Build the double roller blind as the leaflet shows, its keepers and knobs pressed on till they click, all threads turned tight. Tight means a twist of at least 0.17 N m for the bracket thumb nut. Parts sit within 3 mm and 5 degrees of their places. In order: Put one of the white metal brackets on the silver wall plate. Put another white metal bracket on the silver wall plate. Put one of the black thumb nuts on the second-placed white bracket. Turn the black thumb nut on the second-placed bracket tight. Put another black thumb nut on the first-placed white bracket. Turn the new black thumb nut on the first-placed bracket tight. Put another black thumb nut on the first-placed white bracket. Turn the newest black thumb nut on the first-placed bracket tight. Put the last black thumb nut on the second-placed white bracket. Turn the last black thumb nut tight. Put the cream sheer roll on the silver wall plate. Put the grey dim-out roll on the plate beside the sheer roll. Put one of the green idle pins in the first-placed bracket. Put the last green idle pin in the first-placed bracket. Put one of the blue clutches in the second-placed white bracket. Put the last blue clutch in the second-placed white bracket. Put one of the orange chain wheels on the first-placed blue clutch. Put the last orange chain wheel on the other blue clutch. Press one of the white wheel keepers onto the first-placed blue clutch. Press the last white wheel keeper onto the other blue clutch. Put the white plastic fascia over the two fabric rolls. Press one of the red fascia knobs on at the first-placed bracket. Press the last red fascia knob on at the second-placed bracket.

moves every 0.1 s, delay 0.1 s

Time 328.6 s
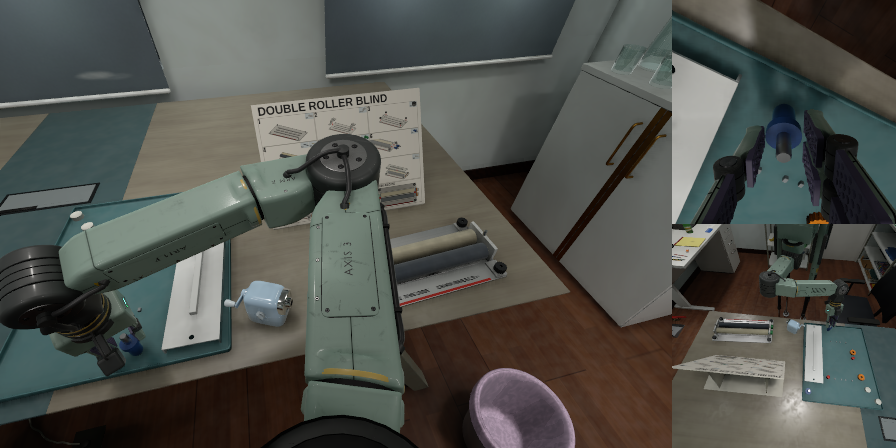C545 R412629316482596521424500435030e505562340 E502545

hold
hold
hold
hold
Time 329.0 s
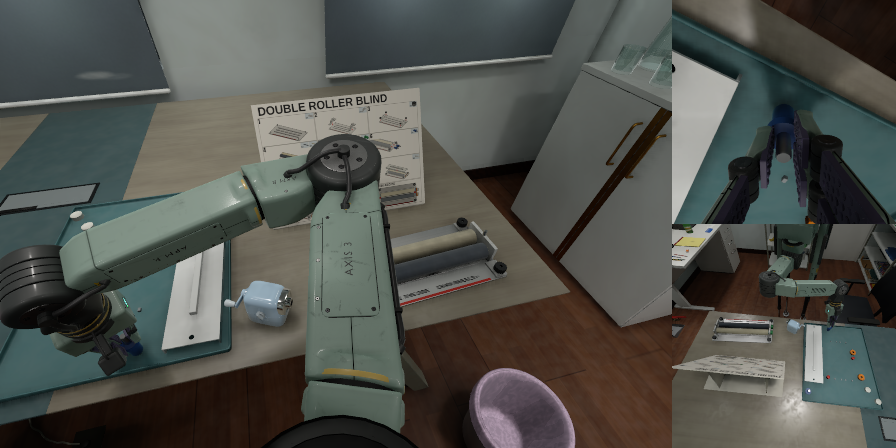C545 R412629316482596521425500434011e506562340 E502545

hold
hold
hold
hold
